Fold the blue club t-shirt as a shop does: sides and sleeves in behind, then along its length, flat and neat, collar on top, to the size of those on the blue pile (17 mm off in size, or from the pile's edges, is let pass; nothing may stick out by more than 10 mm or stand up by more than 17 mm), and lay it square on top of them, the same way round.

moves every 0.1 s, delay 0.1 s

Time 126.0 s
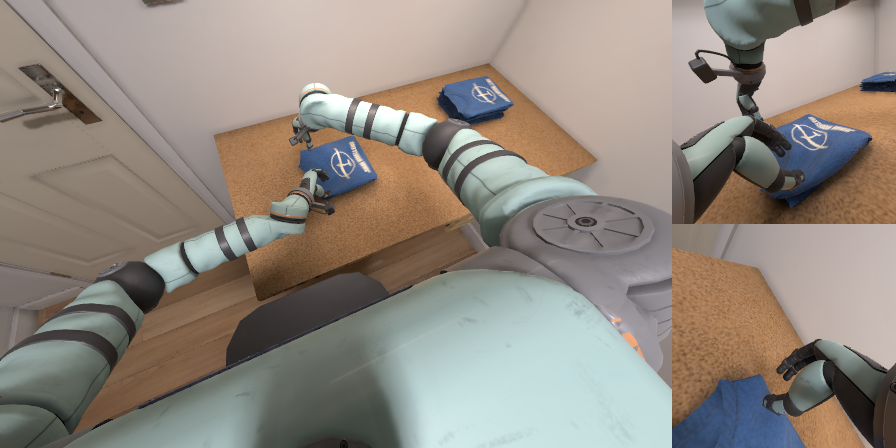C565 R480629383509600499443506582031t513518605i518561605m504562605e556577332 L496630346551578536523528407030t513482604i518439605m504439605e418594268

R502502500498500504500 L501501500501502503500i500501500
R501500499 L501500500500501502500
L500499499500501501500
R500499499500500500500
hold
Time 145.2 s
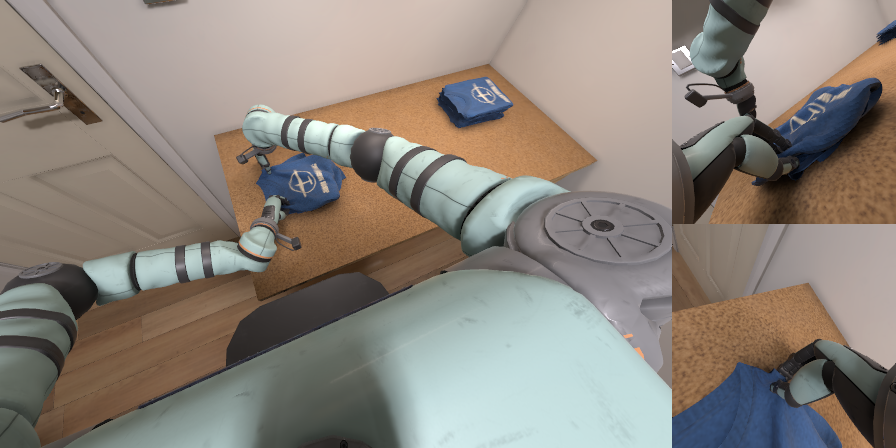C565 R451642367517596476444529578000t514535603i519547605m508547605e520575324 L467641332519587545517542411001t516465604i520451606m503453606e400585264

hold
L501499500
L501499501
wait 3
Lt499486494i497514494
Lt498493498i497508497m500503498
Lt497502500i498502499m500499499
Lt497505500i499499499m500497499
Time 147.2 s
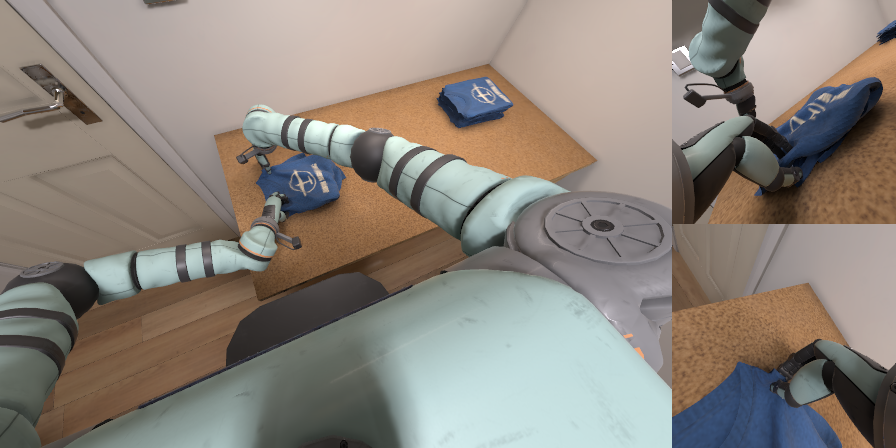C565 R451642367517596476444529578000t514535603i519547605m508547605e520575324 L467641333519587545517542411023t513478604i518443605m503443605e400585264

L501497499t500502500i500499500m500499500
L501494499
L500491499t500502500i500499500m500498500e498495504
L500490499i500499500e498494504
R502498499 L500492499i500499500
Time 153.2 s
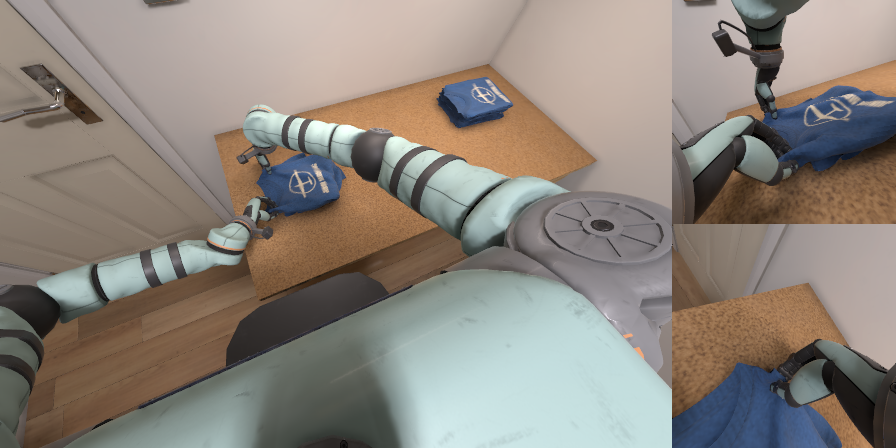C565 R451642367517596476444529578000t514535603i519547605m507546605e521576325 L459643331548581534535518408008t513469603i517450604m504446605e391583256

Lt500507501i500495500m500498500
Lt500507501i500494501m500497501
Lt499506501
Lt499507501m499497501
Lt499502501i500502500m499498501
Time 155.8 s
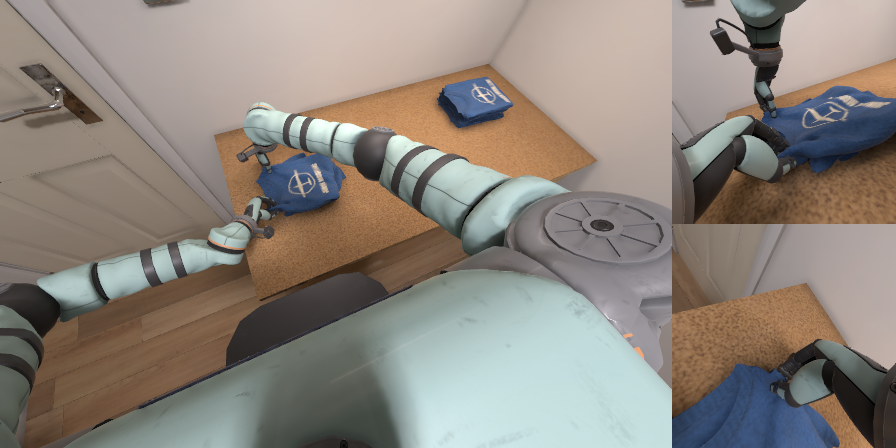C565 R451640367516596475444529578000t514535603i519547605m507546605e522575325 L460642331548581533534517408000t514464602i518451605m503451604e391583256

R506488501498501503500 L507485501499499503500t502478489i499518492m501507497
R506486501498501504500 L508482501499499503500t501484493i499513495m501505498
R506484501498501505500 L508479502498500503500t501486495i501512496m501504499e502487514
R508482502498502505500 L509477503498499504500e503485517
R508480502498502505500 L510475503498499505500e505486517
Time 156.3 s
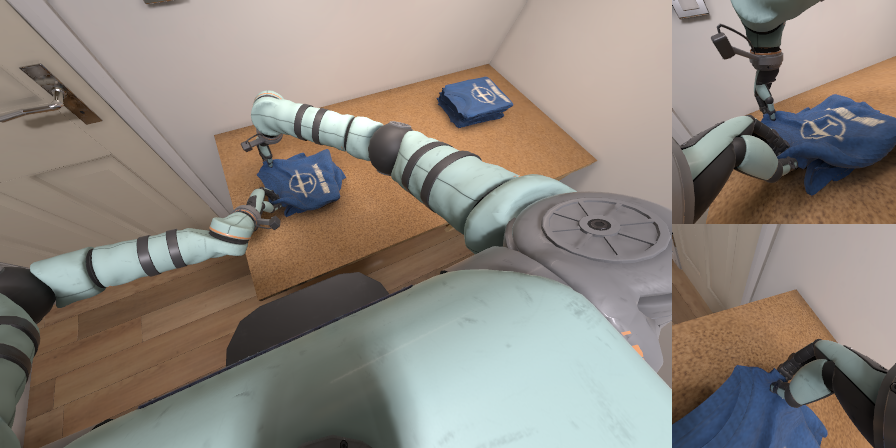C565 R454633368508596472444527578000t514535603i519547605m507546605e529575328 L463633332543585531534517408001t514465603i518452605m504451605e392578261

R508478502497501506500 L511474503498499505500t501484494i499512495m500506498e506486516
R509478502497501506500 L511473502498499505500e507486517
R509478502497502506500 L511473502498499506500i498513495e508486517
R509477501497502506500 L511473502498499506500m500506497e509486517
R508476501497502506500 L511472502498500505500t501484493e509485516
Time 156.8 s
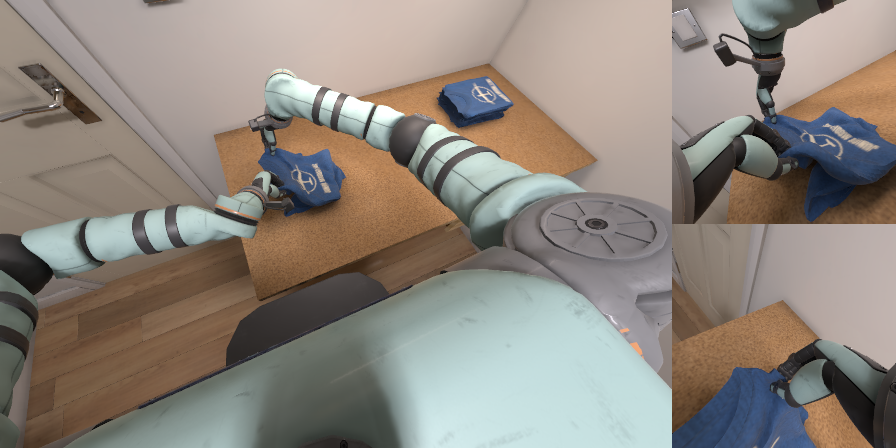C565 R458622369496595468443525579000t515535603i519547605m507546605e539574332 L468619334533590529535517408001t514465604i518452606m504451605e395571270

R508477501497501506500 L511473502498500504500e509485515
R508477501497501506500 L510474502498499504500e510484515
R508476500497501506500 L510473502498499504500
R508476500497501506500 L510474501497499504500
R507476500497502506500 L510474501497499504500
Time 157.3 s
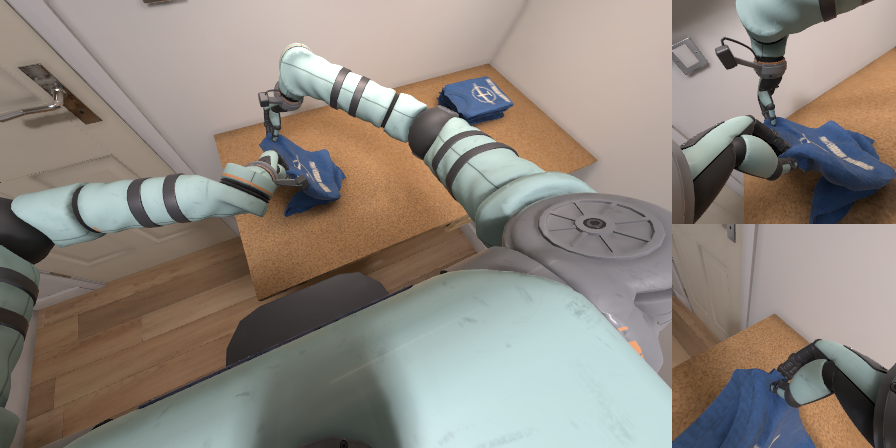C565 R462609370485592463443523579000t515535603i519547605m507546605e547572334 L474605336526593525534516407001t514465604i517452606m504452605e400562278

R507475499497502505500 L510474501498500504500
R507475500498501505500 L509474500498500504500
R506475499498501506500 L508474500498499504500e512478512
R506474499497501506500 L508474500498499504500e512476511
R507475499497501506500 L508475500497499504500
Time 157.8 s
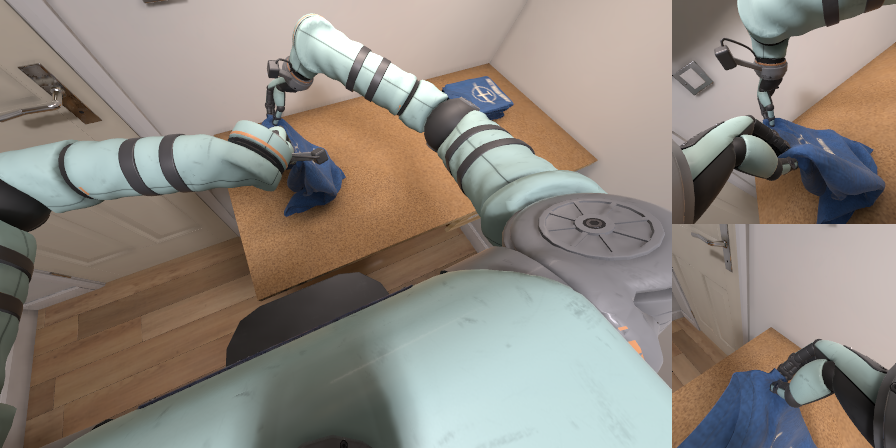C565 R465596370474587459443520579000t515535603i519547605m507546605e554568335 L479591336518596521534514407001t514465604i517452606m504452605e406552285

R506475498497501506500 L508475500497499504500
R505475498497502506500 L507474499498500504500
R504474498498501506500 L506474499498500504500
R504474498498501506500 L505474499498499503500
R504474497497501506500 L505474498497499503500
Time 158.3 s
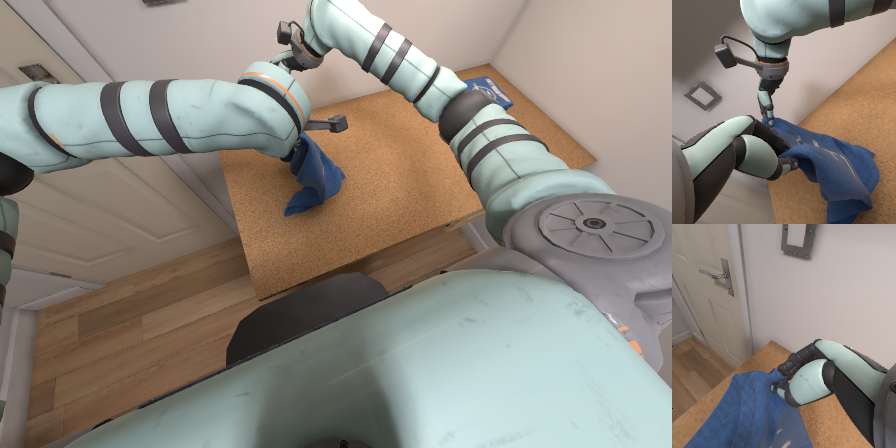C565 R468582370463582456442517580000t515535603i519547605m507546605e559565336 L482578337510598516534512407001t514465604i517452606m504452605e413539289

R504474497498501505500 L504474498497500504500
R503474497498501505500 L503473498498500504500
R503475497498500505500 L503474498498499503500
R502474498498500505500 L502474498498499503500
R501474497498501505500 L502474497497500503500
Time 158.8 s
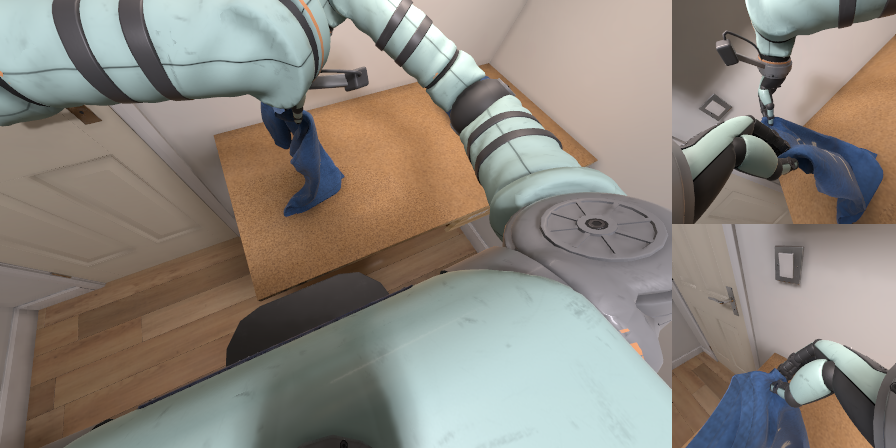C565 R469569369454576453442515580000t515535603i519547605m507546605e563561337 L484564336504599511535510407001t514465604i517452606m504452605e418526290

R502474497498501505500 L502473497497500503500
R502474497499501506500 L501473497498500503500
R501474496499500506500 L501474497498500504500e508483497
R501475496498500505500 L501474497498499504500e509486498
R501476497498501505500 L500475497498499503500e509485497
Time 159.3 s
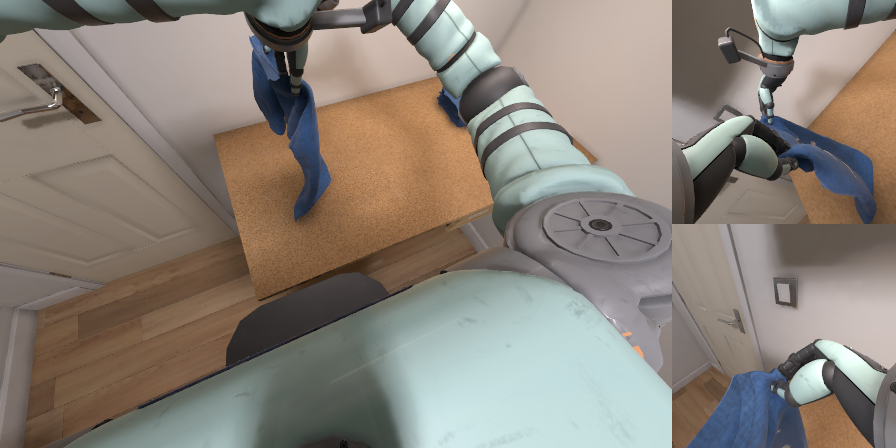C565 R470554368446569451442512580000t515535603i519547605m507546605e565556338 L485550335497600506534507406001t513465604i517452606m504452605e423513288

R500477497498501504500 L500477497498500503500
R500481497499500504500 L500481497498500503500
R500482497499500504500 L500482497
R500485497499500503500 L500485497499500501500
R500488497499501502500 L499488497499500502500
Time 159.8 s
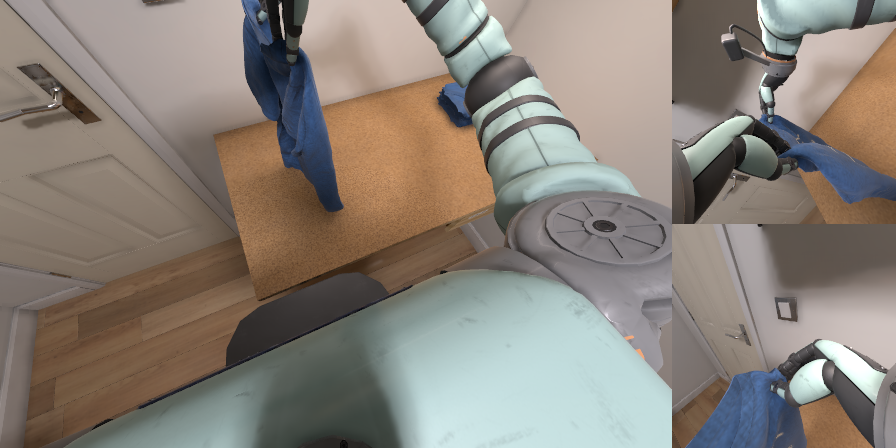C565 R471544367441563450442510581000t515535603i519547605m507546605e565553338 L485539335493600503534505406001t513465604i517452606m504452605e427505286

R500491498 L499490498
R499493498500500501500 L499493498
R499495498 L499495498
L499497498499500500500
hold
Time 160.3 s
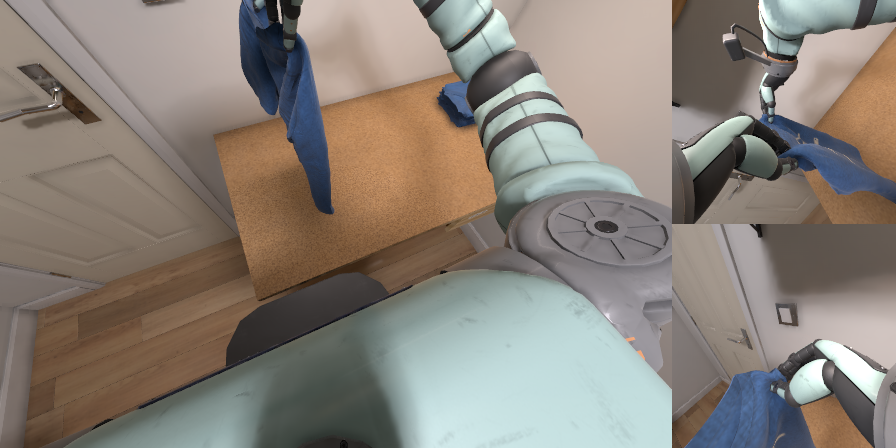C565 R471541367439561449442509581000t515535603i519547605m507546605e566552338 L485536334491600502534505406001t513465604i517452606m504452605e428502285

hold
hold
hold
R499498498
R498498498 L499499497
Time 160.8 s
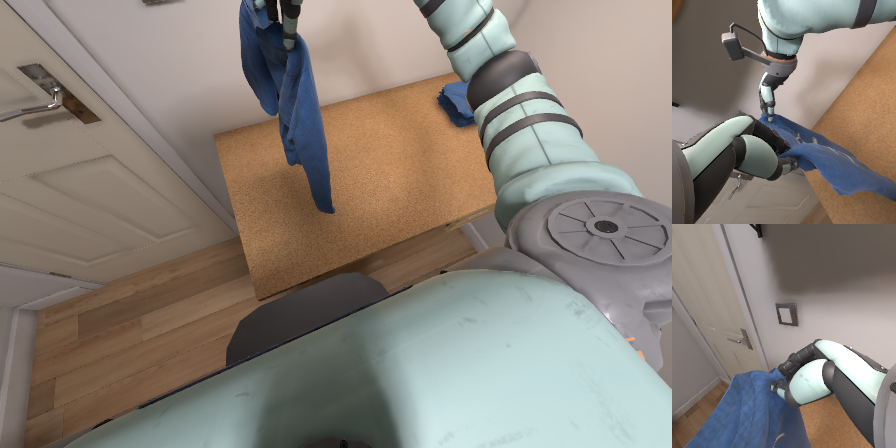C565 R471540367439561450442509581000t515535603i519547605m507546605e566552338 L485536334491600501534504406001t513465604i517452606m504452605e428502285

hold
hold
L499498498
hold
hold
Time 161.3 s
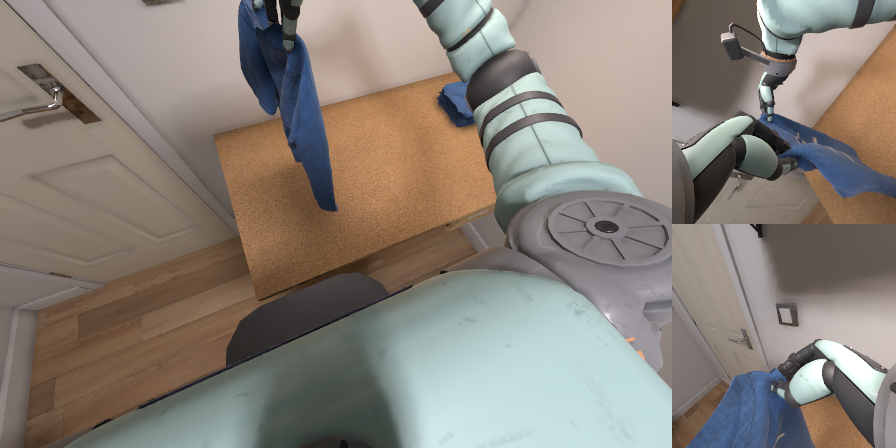C565 R470540367439561449442509581000t515535603i519547605m507546605e565551338 L485536334491600501534504406001t513465604i517452606m504452605e428502285

hold
hold
hold
hold
hold
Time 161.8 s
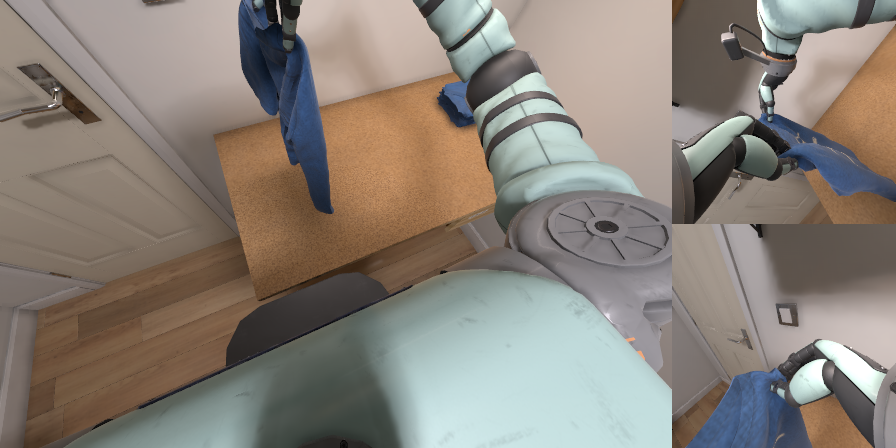C565 R470540367439561449442509581000t515535603i519547605m507546605e565551338 L485536334491600501534504406001t513465604i517452606m504452605e428502285

hold
hold
hold
hold
hold
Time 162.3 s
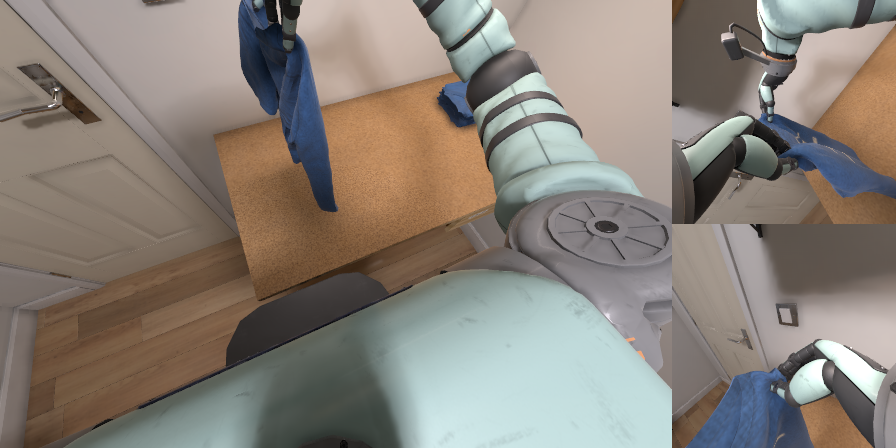C565 R470540367439561449442509581000t515535603i519547605m507546605e565551338 L485536334491600501534504406001t513465604i517452606m504452605e428502285

hold
hold
hold
hold
hold
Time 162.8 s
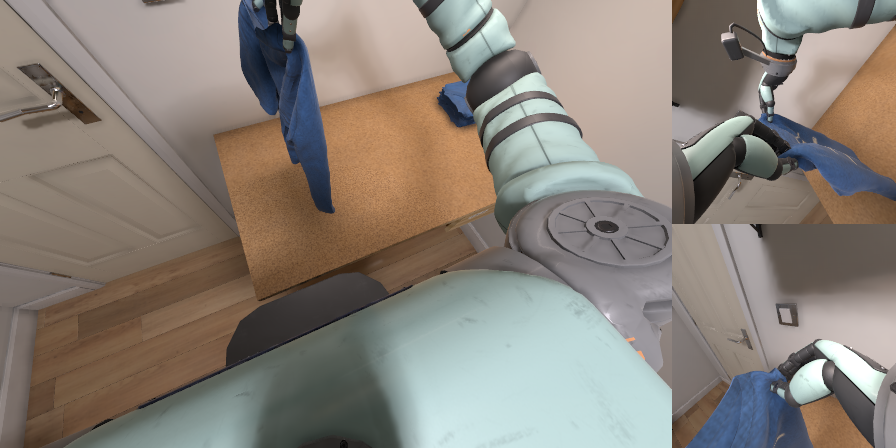C565 R470540367439561449442509581000t515535603i519547605m507546605e565551338 L485536334491600501534504406001t513465604i517452606m504452605e428502285

hold
hold
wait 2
R497499497 L498498497
R495499496 L495499496
R492499495 L492499495
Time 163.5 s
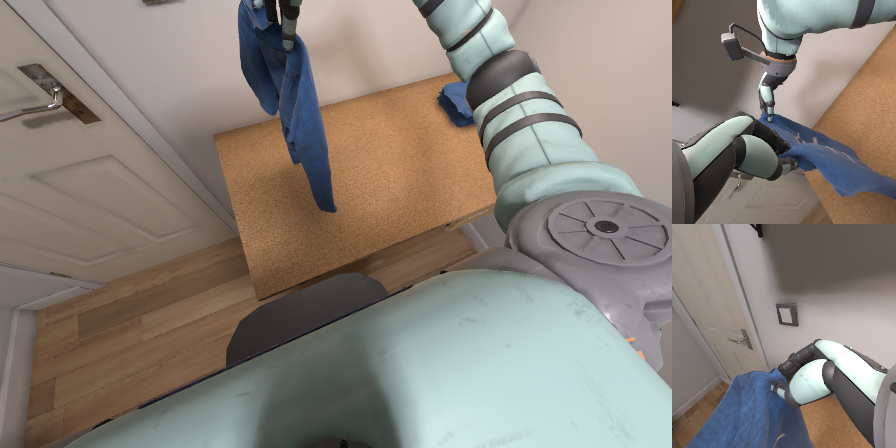C565 R470541366439561449442509581000t515535603i519547605m507546605e565552338 L485536334491600501534504406001t513465604i517452606m504452605e427502285

R488499493 L488499493
R484500491 L484500491e485504498
R482500489 L481500490e482504496
R480500489 L479500489e480503494
R478501488 L478501488e480503493
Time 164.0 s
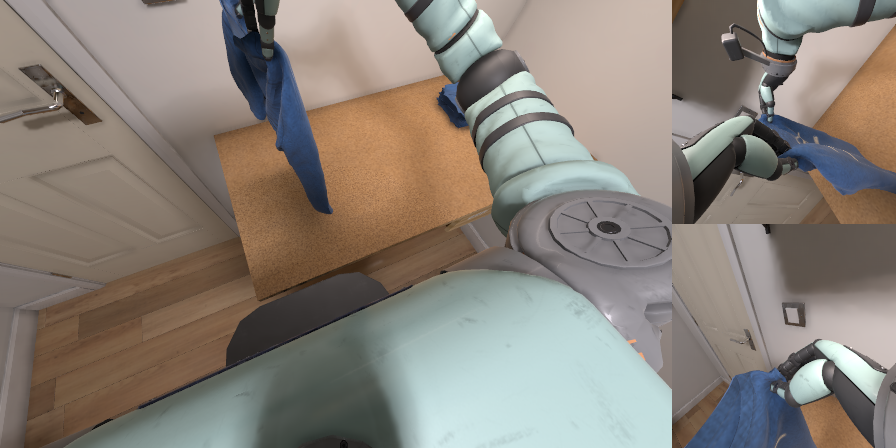C565 R463541363439561449442509581000t515535603i519547605m507546605e561552339 L478537331491600501534504406001t513465604i517452606m504452605e420502283

R479500489 L479500489t502482492i500515494m500506497e480502492
R481501489 L481501490e482504493
R484499490 L484500491t501483493i499513495e485503493
R488499493 L488499493e489503495
R492499495 L492499495
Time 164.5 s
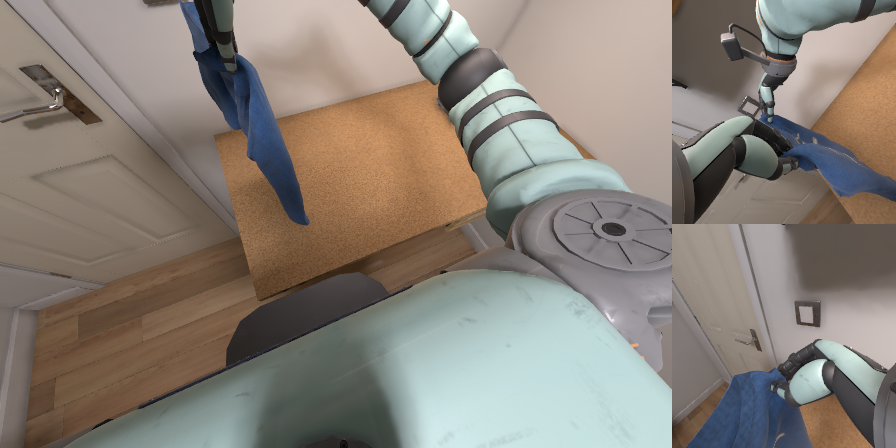C565 R453542358439561449442509581000t515535603i519547605m507546605e554552340 L467538326491600501534504406001t515466604i520453606m503452605e410503278

R496499497 L495499496
R499501498500500501500 L499500497
R501502499 L501502499
R503505500500500501500 L503505500500499501500
R504508500499500501500 L504508500
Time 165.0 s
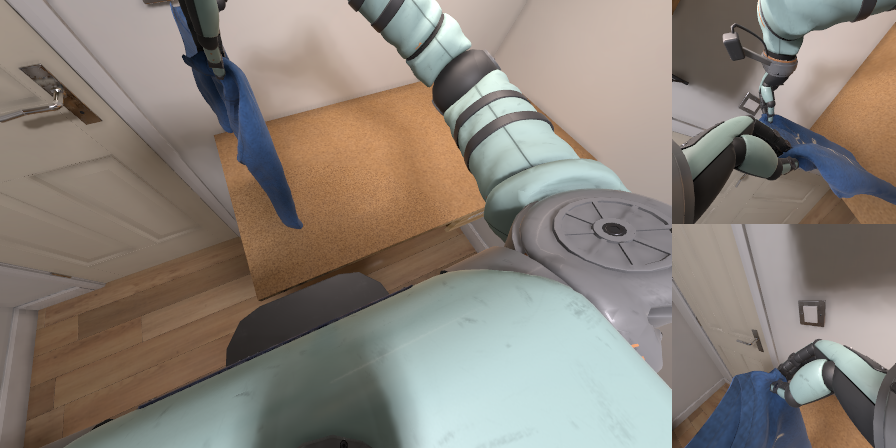C565 R450544357439561449442509581000t515535603i519547605m507546605e552552340 L465539324491600501534504406001t514466604i519452606m503452605e407504277

R505511501498500502500 L506511501
R506514502498501502500 L507514502500500501500
R508516502499501502500 L509515503
R510516503499500502500 L511516503500500501500e509514512
R512515504499500502500 L513515503499500502500e512512512
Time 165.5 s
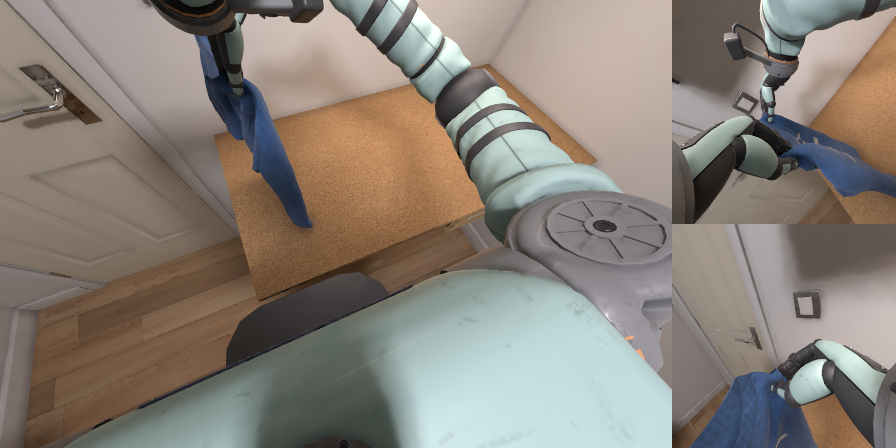C565 R453551358436557448442509581000t515535603i519547605m507546605e556559338 L468546326489599501535505406001t514466604i519452606m503452605e411507280

R513514505499500502500 L514514505
R514513505499500502500 L515512505500500501500
R515511506498500502500 L515511505500500502500
R516511506 L517510506
R516510506499500502500 L517510506500501501500
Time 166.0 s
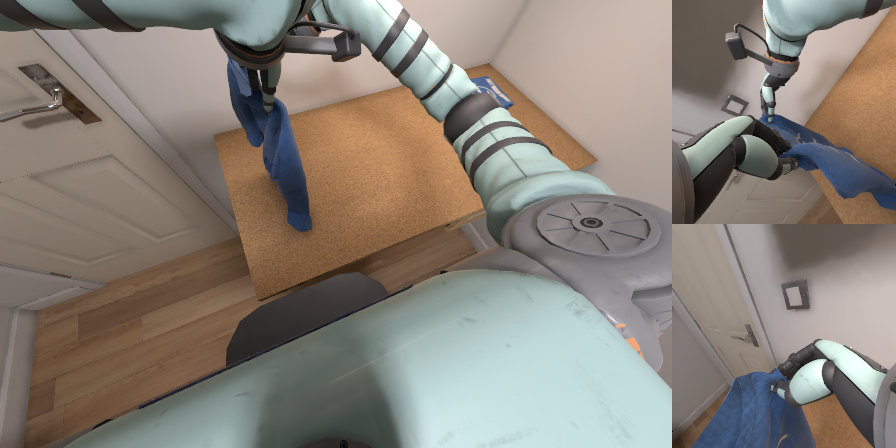C565 R461559362434553447442509581000t515535603i519547605m507546605e563566335 L476554329486599499535504407001t514466604i519452606m503452605e419510286

R515509506499500502500 L516509506500501501500t501481491i498515493
R514508506499500501500 L515508505500500501500t501483493i498513495e518509508
R512505505499500501500 L512505504500500501500e516509507
R509504503 L509504503500500501500e511508505
R506503501 L506502501
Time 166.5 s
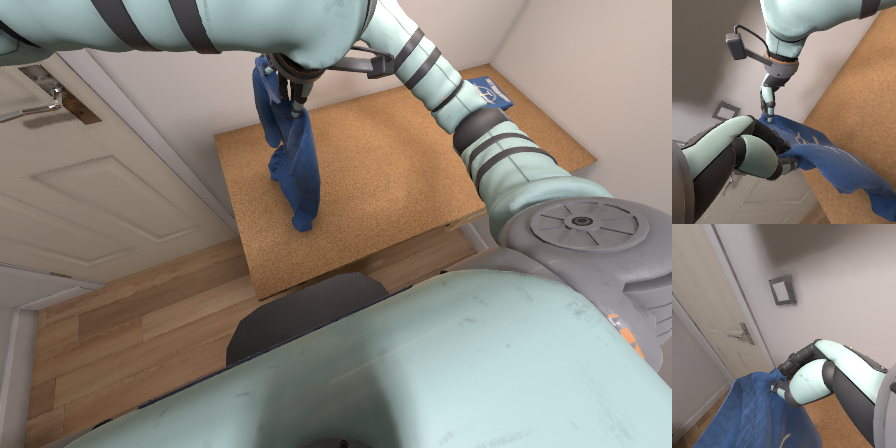C565 R469565366433550446442509581000t515535603i519547605m507546605e568571333 L485560334483599498535504406001t513466604i517452606m503452605e429514290

R503500500 L503500500
R501498499500500501500 L501499499i500514494
hold
hold
hold
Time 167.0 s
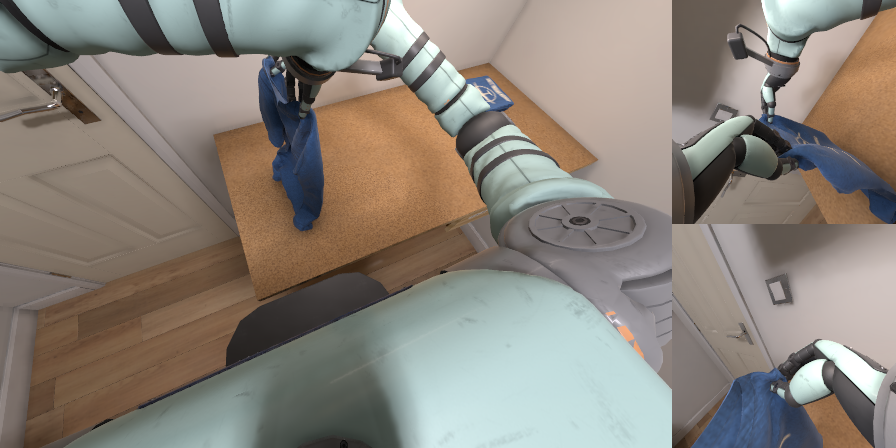C565 R471565367432549446442509581000t515535603i519547605m507546605e570571332 L487561334483598498535505406001t514466604i519453606m503452605e431515291

hold
hold
hold
hold
hold
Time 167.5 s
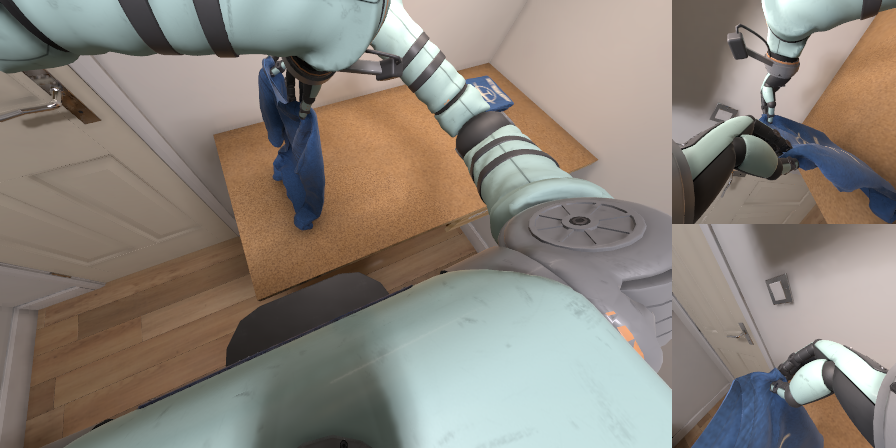C565 R471565367432549446442509581000t515535603i519547605m507546605e570572332 L487561334483598498535505406001t514466604i519453606m503452605e431515291

hold
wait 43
R499498498
R498498498 L499498498 B500499500
R497498498 L498498497 B500498500
R497498498 L497498497 B500498500
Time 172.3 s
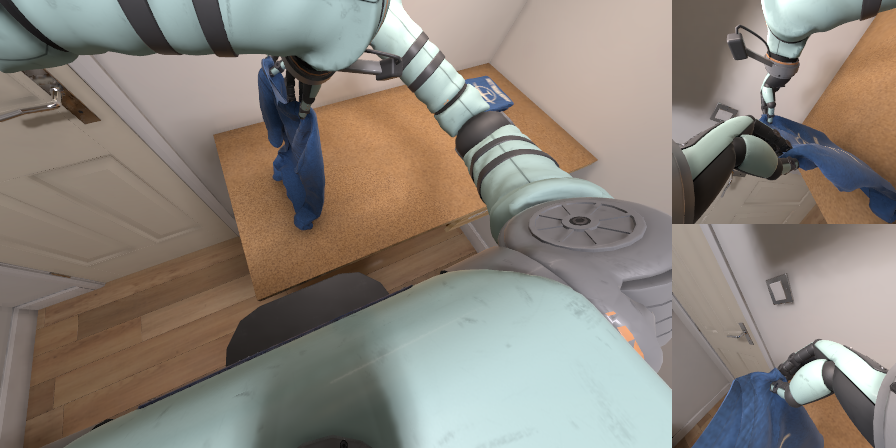C565 R471565367432549446442509581000t515535603i519547605m507546605e570571332 L487561334483598498535505406001t514466604i519453606m503452605e431515291

R497499497 L497499498 B500497500
R496499497 L496499497 B500496500
R496498497 L495498496 B500496500
R495498497 L495498496 B500495500
R494498496 L494498496 B500494500
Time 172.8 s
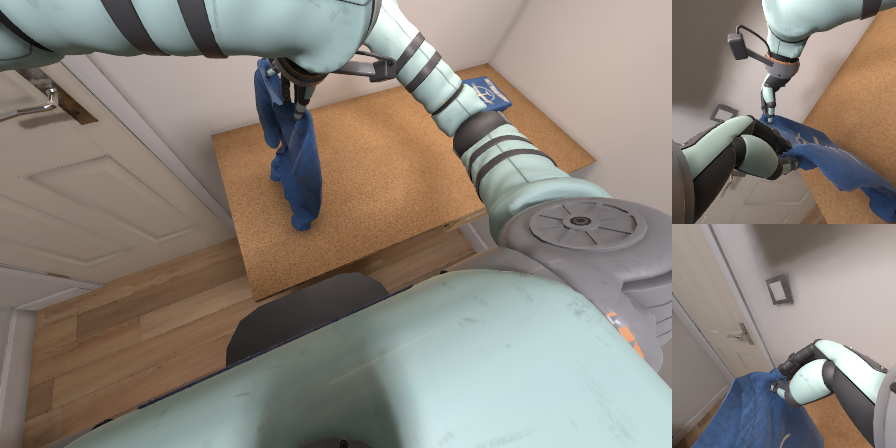C565 R469565366432549446442509581000t515535603i519547605m507546605e568572332 L484561333483598498535505406001t514466604i519453606m503452605e429515290

R494498496 L494499496 B500494500
R493498496 L493499496 B500493500
R492499495 L492498496 B500492500
R492499495 L492498495 B500492500
R492498495 L492498495 B500491500
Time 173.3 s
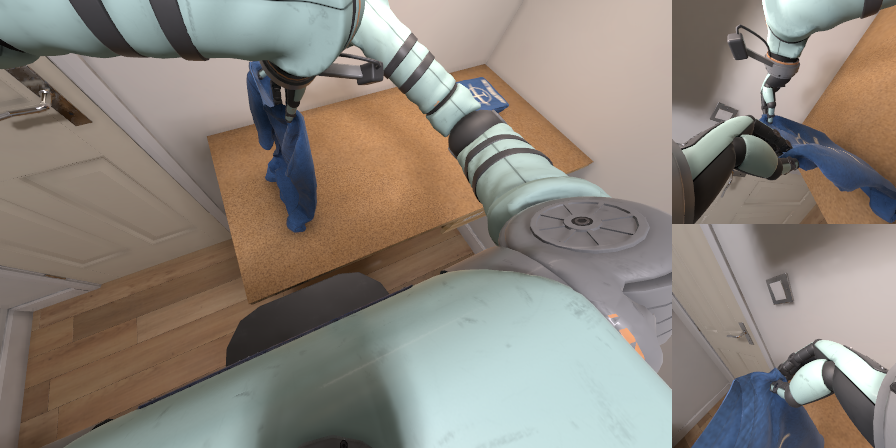C565 R465566364432550446442509581000t515535603i519547605m507546605e566572332 L481561332483598498535505406001t514466604i519453606m503452605e425514289

R490498495 L490498495 B500490500
R490498495 L490498495 B500490500
R490498494 L490498495e488505498 B500490500
R489498494 L489499494 B500489500
R489499494 L488499493 B500488500
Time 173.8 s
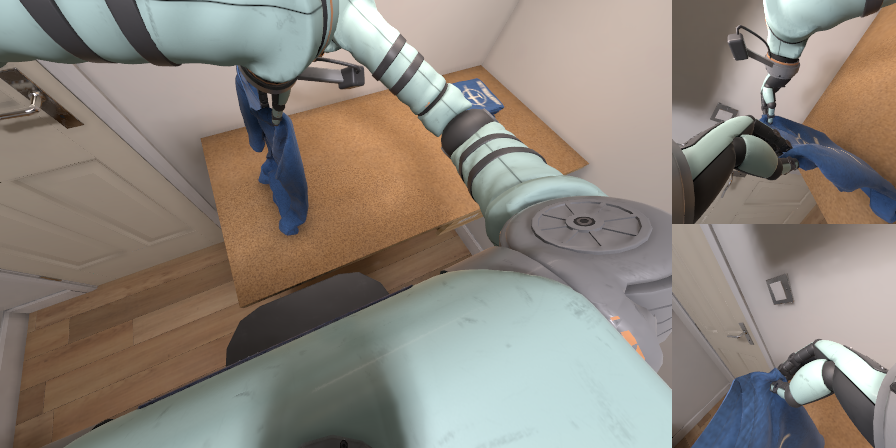C565 R460566362432549446442509581000t515535603i519547605m507546605e562572333 L476561330483598499535505406001t514466604i519453606m503452605e420514288

R489499494 L488499494 B500488500
R488498494 L489498494 B500488500
R487498494 L488498494 B500487500
R487498493 L487499493 B500486500
R487499493 L487499493 B500486500
